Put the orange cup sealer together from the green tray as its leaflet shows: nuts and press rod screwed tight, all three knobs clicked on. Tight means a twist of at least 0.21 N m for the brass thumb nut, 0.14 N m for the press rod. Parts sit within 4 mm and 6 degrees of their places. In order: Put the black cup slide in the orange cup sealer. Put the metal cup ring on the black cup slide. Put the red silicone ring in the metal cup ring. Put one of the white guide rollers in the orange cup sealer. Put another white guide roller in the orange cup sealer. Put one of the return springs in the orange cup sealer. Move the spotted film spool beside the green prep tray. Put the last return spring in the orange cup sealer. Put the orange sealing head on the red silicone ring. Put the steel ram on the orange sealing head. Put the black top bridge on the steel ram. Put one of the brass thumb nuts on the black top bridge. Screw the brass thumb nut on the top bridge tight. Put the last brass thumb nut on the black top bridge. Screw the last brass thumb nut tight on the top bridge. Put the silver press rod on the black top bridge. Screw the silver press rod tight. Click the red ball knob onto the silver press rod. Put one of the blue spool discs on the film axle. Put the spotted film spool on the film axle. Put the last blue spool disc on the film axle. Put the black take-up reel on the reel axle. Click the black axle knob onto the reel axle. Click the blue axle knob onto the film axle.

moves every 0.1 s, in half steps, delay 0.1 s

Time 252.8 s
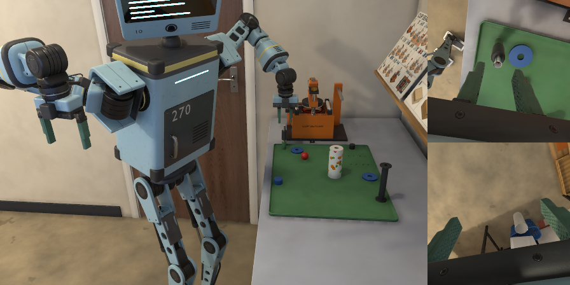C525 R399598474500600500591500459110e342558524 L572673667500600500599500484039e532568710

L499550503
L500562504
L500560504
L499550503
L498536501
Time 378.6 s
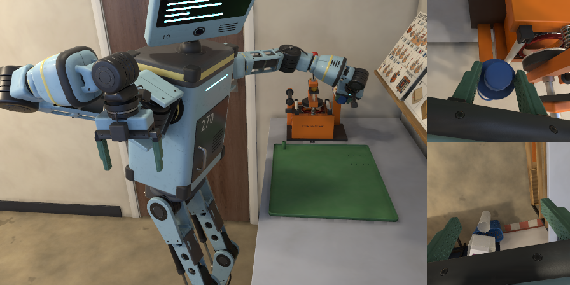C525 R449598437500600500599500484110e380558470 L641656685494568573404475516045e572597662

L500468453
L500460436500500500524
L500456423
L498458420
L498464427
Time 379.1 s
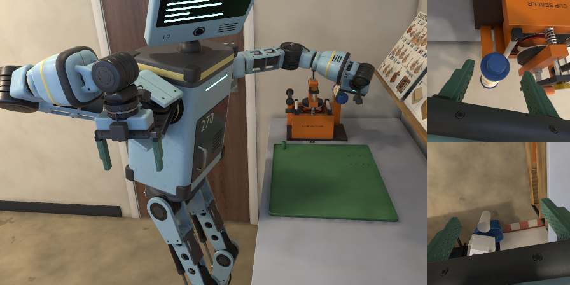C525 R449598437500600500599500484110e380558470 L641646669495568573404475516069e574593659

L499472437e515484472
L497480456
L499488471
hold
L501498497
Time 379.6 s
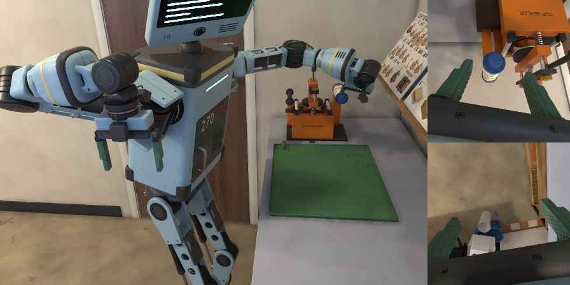C525 R449598436500600500599500484110e381558470 L640640656495568573404475516069e577590653

L500500500
hold
hold
hold
hold
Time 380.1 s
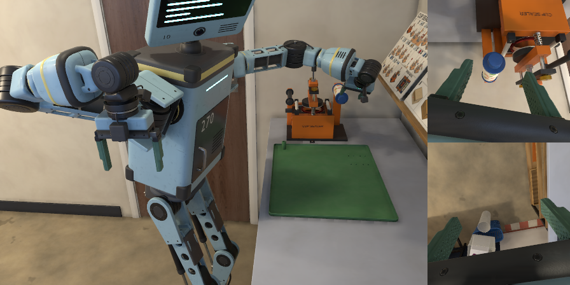C525 R449598437500600500599500484110e381558470 L640640656494568573404475516069e577590653

hold
hold
hold
hold
hold
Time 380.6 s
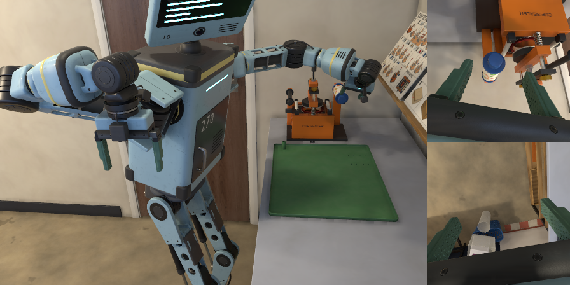C525 R449598437500600500599500484110e381558470 L640640656494568573404475516069e577590653

done
